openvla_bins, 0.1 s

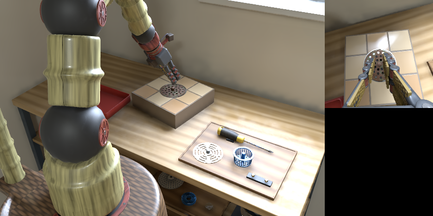R 42 -128 1420, 39 50 77, 68 41 -61, 22. Base. Camera 849, -3 -82 -57

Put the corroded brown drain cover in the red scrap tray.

128 131 130 128 128 128 42 128 128 128
